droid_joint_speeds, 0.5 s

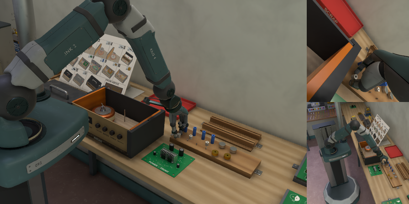R joints -65 48 104 -4 -17, 295 520 37, 13 -13 -98, 19 98 -11, 8, tips 15 31 124, 16 63 126, 7 44 74. Torso joints 649. Base. Camera 669 -433 722, -40 78 -48, 88 48 5

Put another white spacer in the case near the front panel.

[0.00, 0.00, 0.00, 0.00, 0.00, 1.00, 0.000, 0.012, 0.000, 0.000, -0.010, 0.000, 0.000, 0.000, 0.000, 0.000, 0.000, 0.000, 0.000]
